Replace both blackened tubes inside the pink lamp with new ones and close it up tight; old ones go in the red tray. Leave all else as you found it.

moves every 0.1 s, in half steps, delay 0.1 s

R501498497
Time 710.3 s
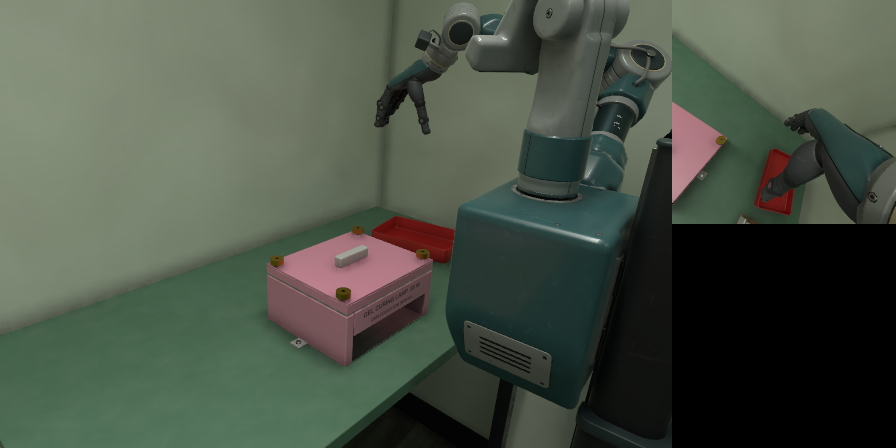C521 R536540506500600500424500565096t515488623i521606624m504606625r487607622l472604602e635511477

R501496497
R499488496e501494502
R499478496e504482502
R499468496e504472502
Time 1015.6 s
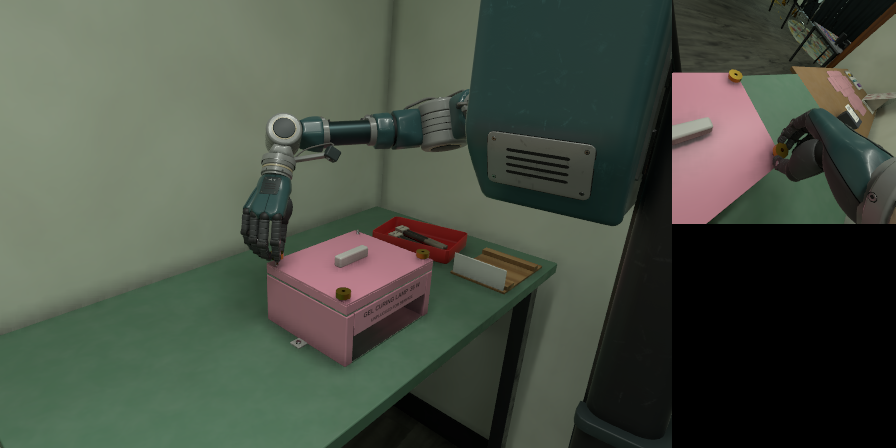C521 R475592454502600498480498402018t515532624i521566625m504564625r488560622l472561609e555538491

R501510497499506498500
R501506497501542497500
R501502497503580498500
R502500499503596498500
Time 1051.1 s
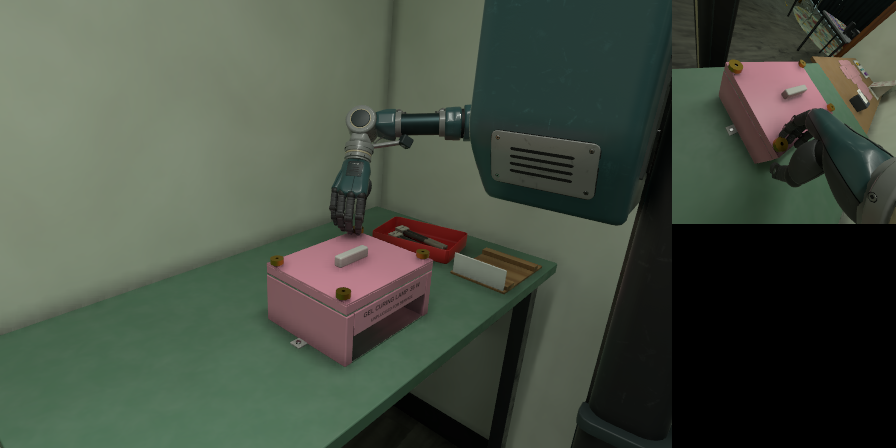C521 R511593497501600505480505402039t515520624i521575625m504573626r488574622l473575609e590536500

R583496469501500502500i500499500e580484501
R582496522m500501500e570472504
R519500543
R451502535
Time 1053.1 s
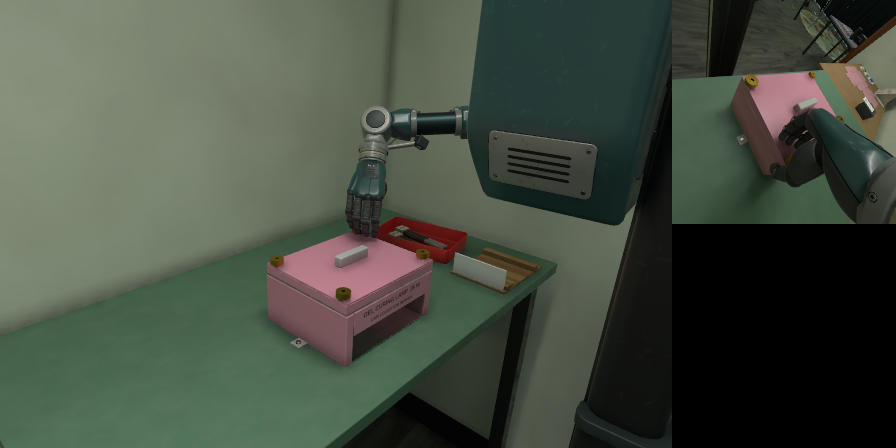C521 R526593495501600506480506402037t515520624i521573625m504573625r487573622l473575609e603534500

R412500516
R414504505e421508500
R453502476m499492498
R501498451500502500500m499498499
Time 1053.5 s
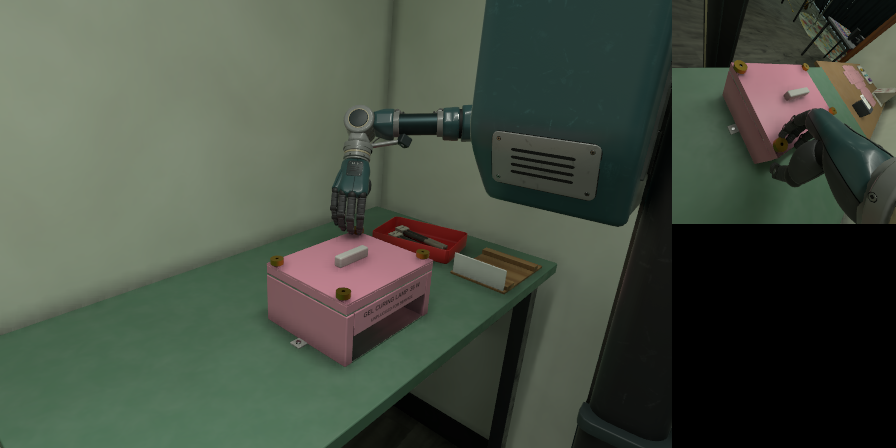C521 R511593497501600505481505402039t515520624i522575626m504574626r487573622l473575609e589536500

R528500467497500502500
R531502503492500503500
R516504513
hold
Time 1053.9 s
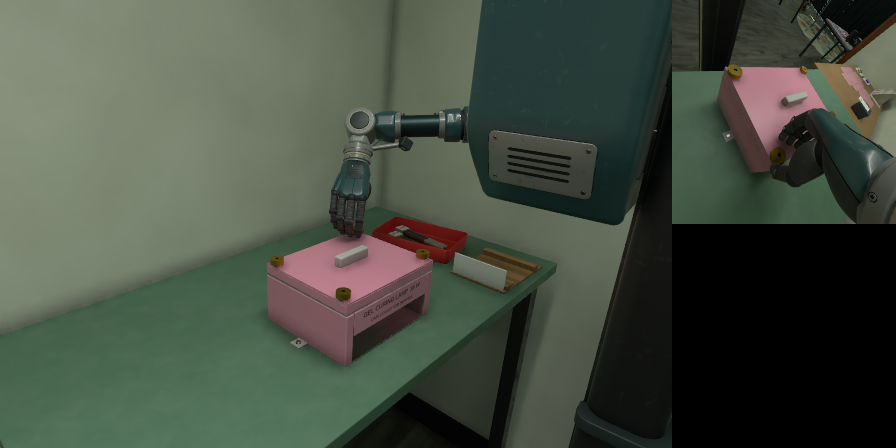C521 R516594494500600501480501402037t515520624i521573625m504573625r487573622l473575609e594536500

hold
hold
R501498497t500503500i500497500m500498500r500497500l500497500
Rt500505500i500495500m500496500r500495500l500495500
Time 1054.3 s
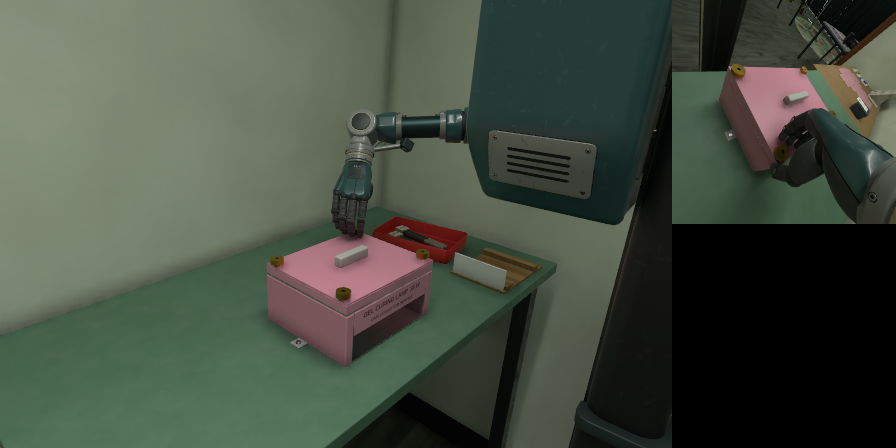C521 R516594494500600501480501402037t515520624i521573625m504573625r487573622l473575609e594536500

Ri500495500l500495500
Rt500504500i500495500m500496500r500495500l500495500
Rt500504500i500495500m500496500r500495500l500495500
Rt500504500i500495500m500496500r500495500l500495500
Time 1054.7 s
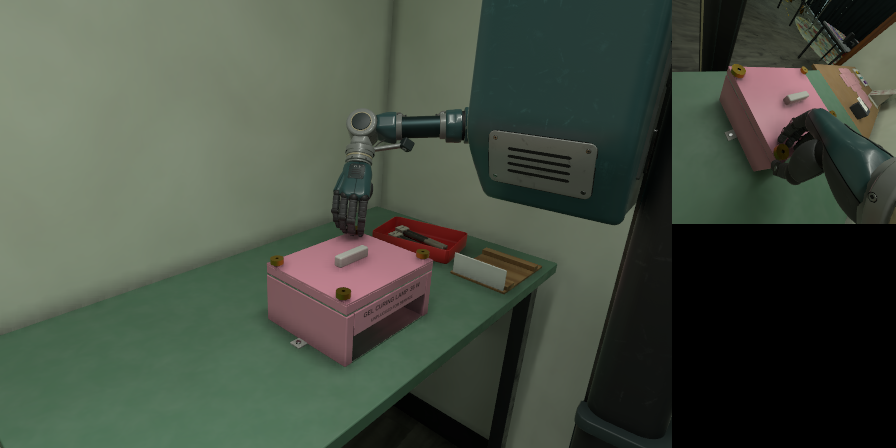C521 R516594494501600501480501402026t515526624i521567625m504568625r487567622l473569609e594536500

Rt500504500i500495500m500496500r500495500l500495500
Rt500505500i500494500m500496500r500495500l500495500
Ri500500499m500498500r500495500l500495500
Rt500506498i499496498
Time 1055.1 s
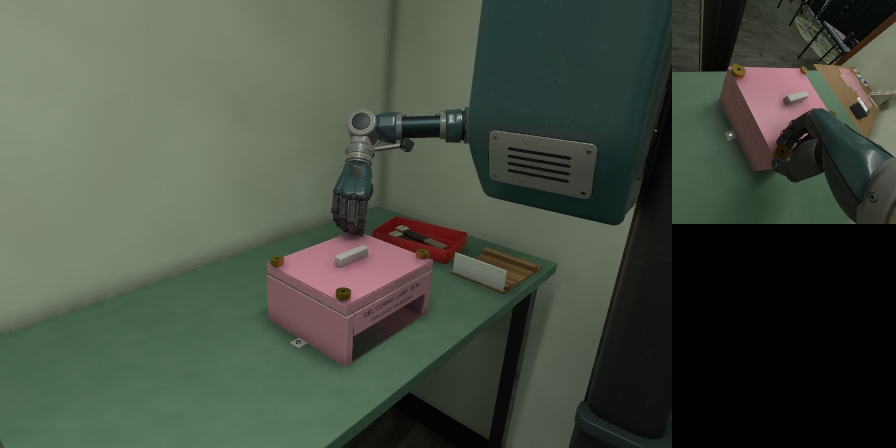C521 R516594494500600501480501402019t515529625i521562626m503564625r487560622l472563609e594536500

Rt501518494i499490496m501496498
Rt503528489i499484495m501493497
R501498497500508500500t503528488i499483494m501492496
R499498496500542500500t503528488i499482494m500491496l500499500
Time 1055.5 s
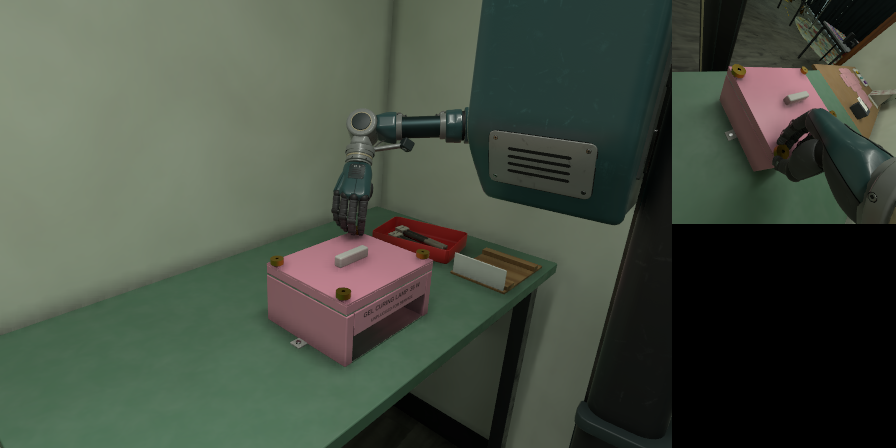C521 R516594494501600501480501402016t515532624i521562625m504564625r487558622l472560609e595536500

R499500496501580502500m500490497r500499500
R501500497501600502500m500490497
R499500498501602502500m501489496e582472493
R497500499501594502500
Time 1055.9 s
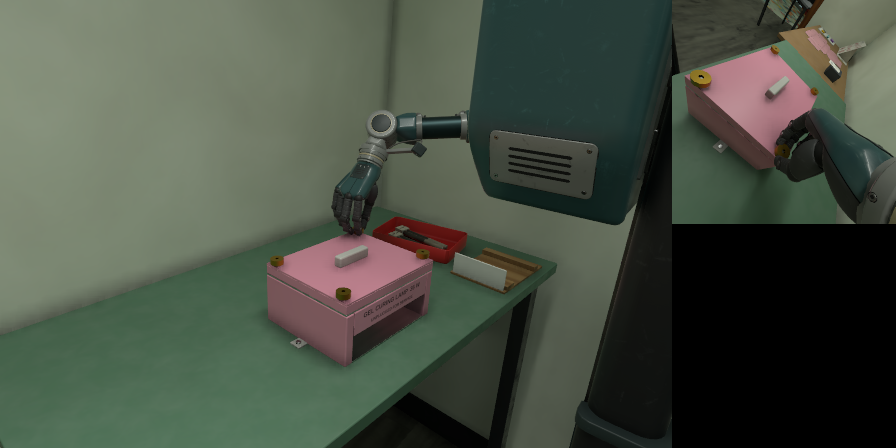C521 R516594494501600501429501430015t511533623i522561625m503566626r487557622l472559609e611533499

R498498501501584502500t510527489m501487495
R497498502501566502500
R498498504501534502500t514527489i498485494
R499500498500500500500
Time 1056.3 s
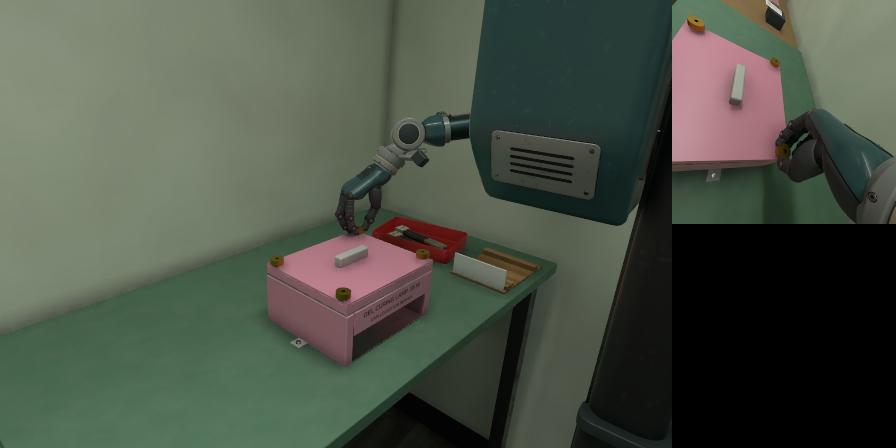C521 R516594493500600500403500476014t507533623i523559625m504566626r487557622l472559609e618530497

Rt516527488
Rt517528488m501487494
hold
hold
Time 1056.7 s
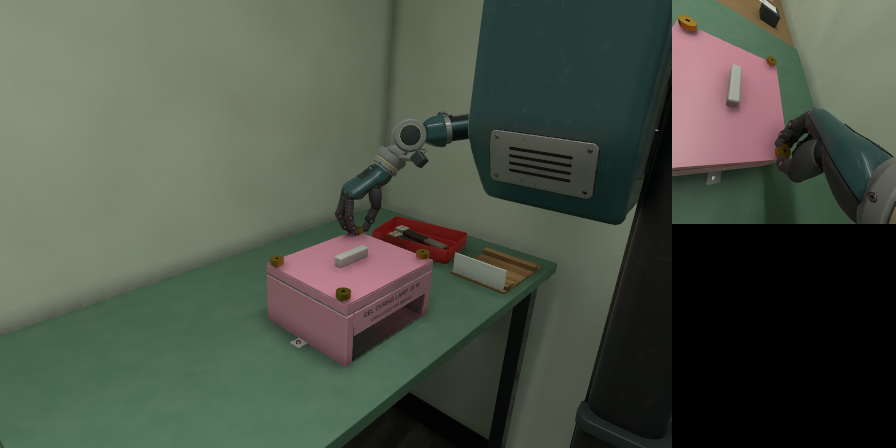C521 R516594493500600500404500473014t509533623i523559625m503565625r487557622l472559609e618530497

Rt516527489m500488495
R501498497t508513496i498493498m500494498
Rt499500500i500501500m501500500
R499496498t500499500m501501500r500501500l500501500
Rt501499500i500502500m500502500r500502500l500502500
R500496500t501499500i500502500m500502500r500503500l500503500
R502494499t501498500i500503500m500503500r500504500l500504500
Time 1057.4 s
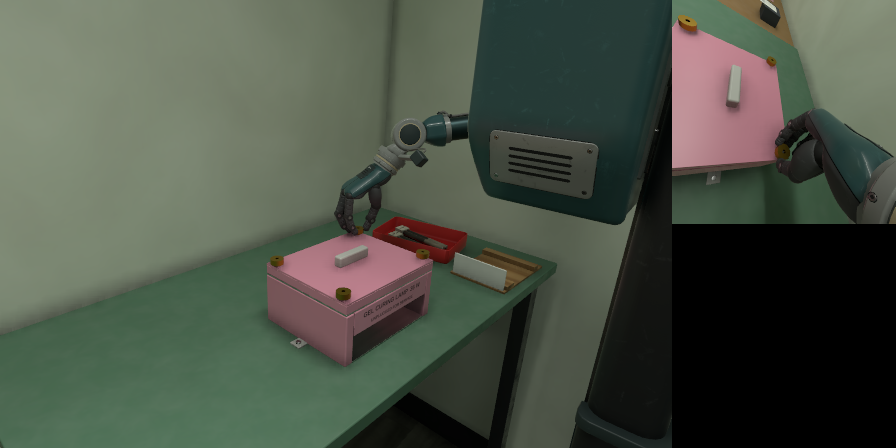C521 R516594493500600500404500473020t508530623i524561625m504568626r487558622l472561609e618530498

R501482497t503490500i500511499m500508499r500512500l500511500
R502468496t505486500i500517499m500512499r500517500l499514501
R509454489t504483501i497520500m500516500r500521500l498520500
R519442478t503483500i498517500m500517500r501516500l500518500
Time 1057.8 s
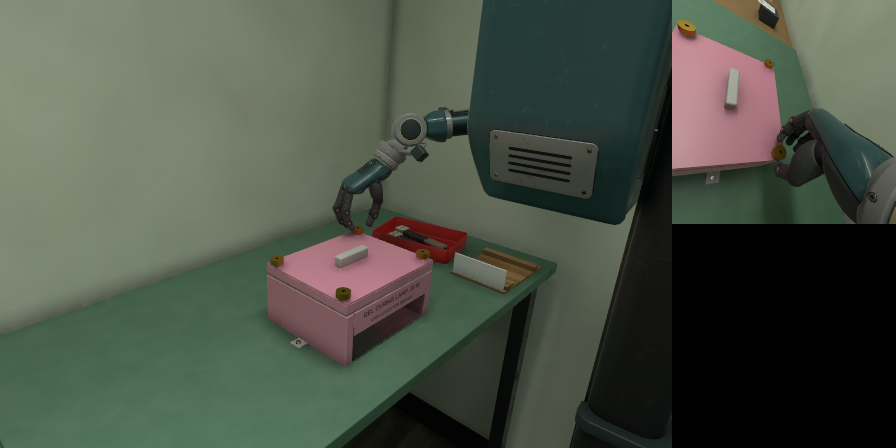C521 R516590493500600500404500474037t511522624i524572625m504575625r487570622l472571609e619529498

R530432465t502482500i498516500m500517500r500519500l501516498
R537428458t501482500i499515500m500517500r500519500l502513496
R542426455t501482499i499513500m500515500r500519500l501512495
R542432455i500508500m500509500r500513500l500509496
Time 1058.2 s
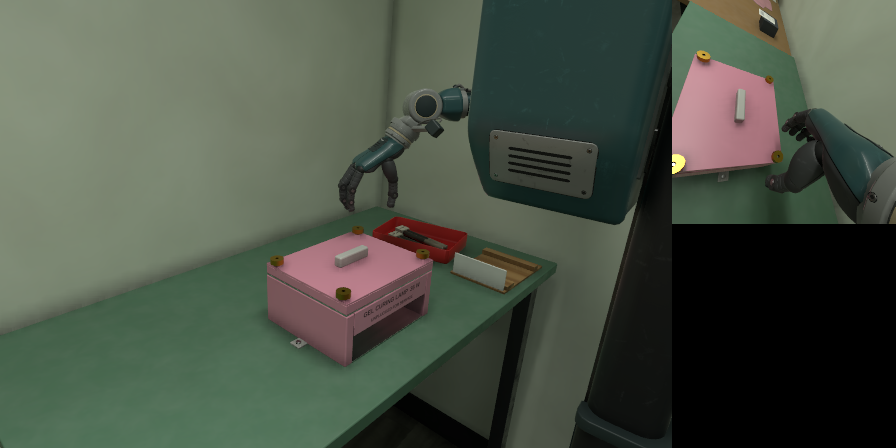C521 R522576487500600501404500474081t515500624i521595625m504597626r487594622l472593608e625521497

R534444460i500506499l499508496
R526460470l499505497
R513478484
R504494492
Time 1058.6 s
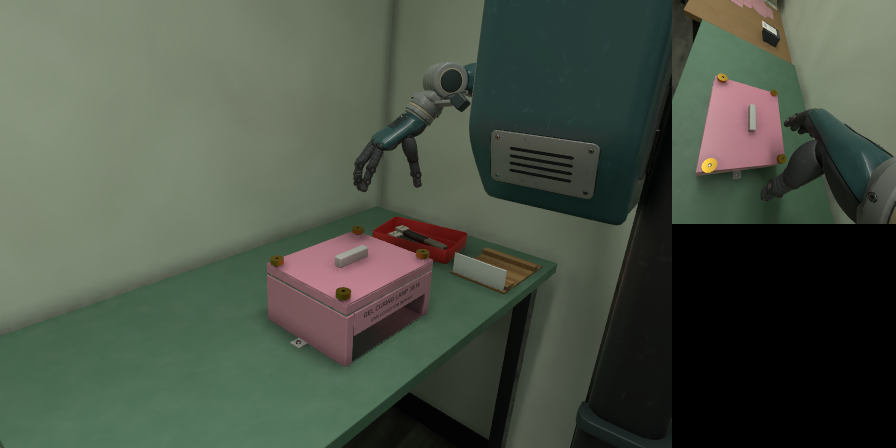C521 R530564479500600501404500474096t515488623i521605624m504606626r487607622l472603603e633512495

hold
hold
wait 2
R498500497
hold
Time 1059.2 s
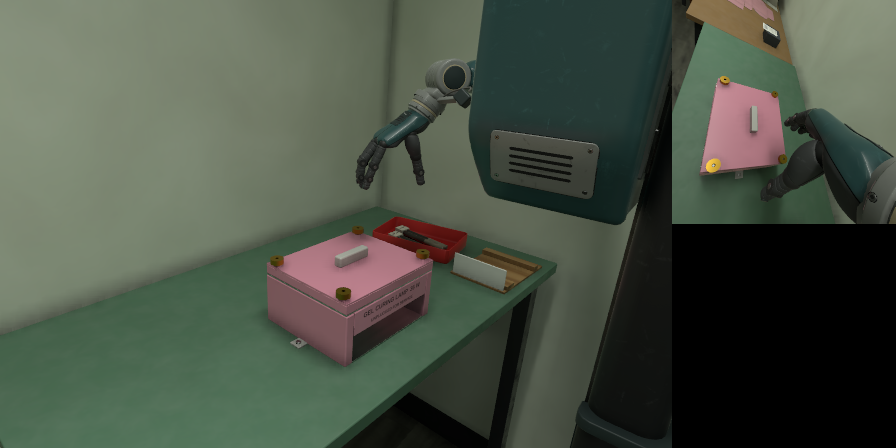C521 R530564479500600500404500474096t515488623i521605624m504606626r487607622l472601604e633512495

hold
hold
hold
hold
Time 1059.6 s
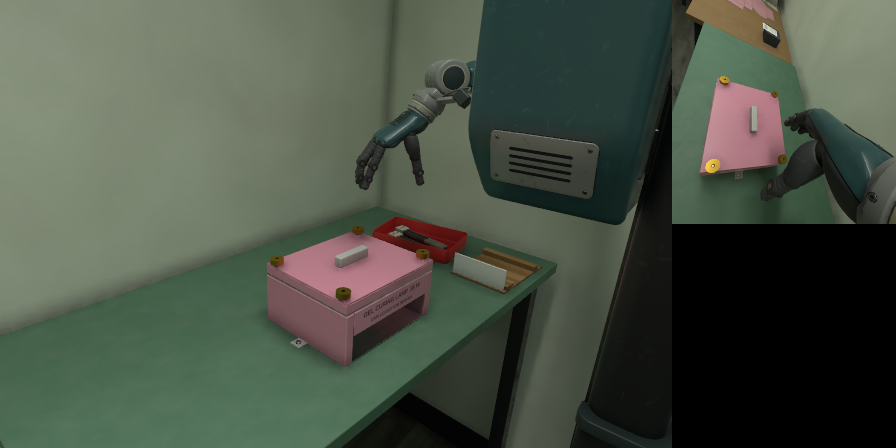C521 R530564479500600500404500474096t515488623i521605624m504606626r487607622l472601604e633512495

hold
hold
hold
hold
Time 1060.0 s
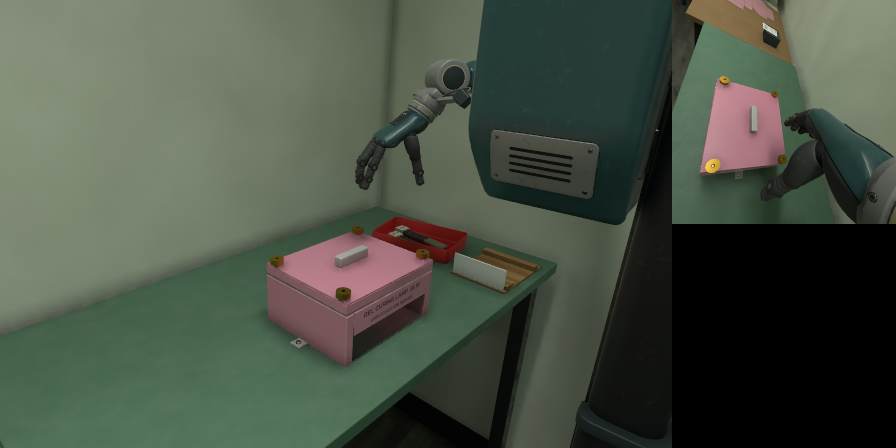C521 R530564479500600500404500474096t515488623i521605624m504606626r487607622l472601604e633512495

hold
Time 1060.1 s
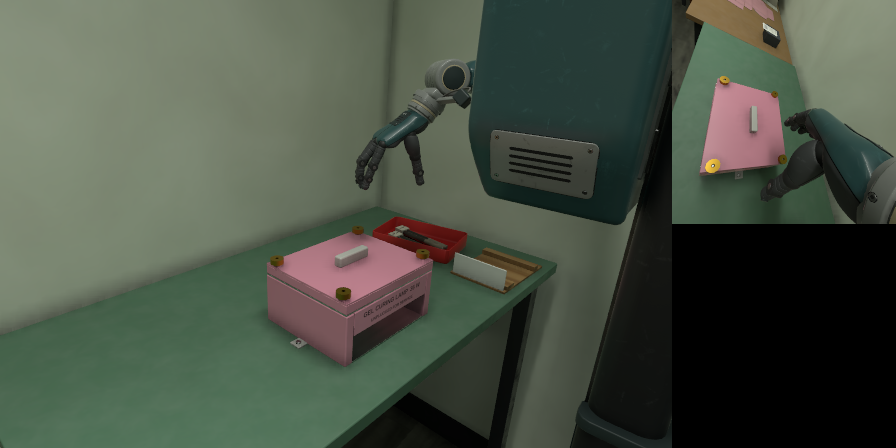C521 R530564479500600500404500474096t515488623i521605624m504606626r487607622l472601604e633512495

hold
hold
hold
hold
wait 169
done
